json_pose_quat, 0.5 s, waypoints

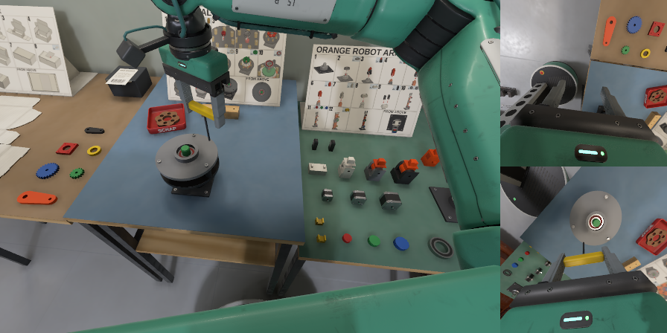R 502 33 216, 1 0 -100, 69 72 0, 71. L 401 398 236, 0 0 -100, 96 -27 0, 70. Base. Camera 130 -8 486, 63 -9 -77, -14 -99 0
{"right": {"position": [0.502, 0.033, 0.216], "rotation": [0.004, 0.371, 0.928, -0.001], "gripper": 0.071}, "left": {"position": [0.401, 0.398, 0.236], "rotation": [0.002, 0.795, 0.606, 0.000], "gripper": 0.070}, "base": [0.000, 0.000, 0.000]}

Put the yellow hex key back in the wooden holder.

{"right": {"position": [0.660, -0.010, 0.214], "rotation": [0.008, 0.608, 0.794, 0.002], "gripper": 0.061}}
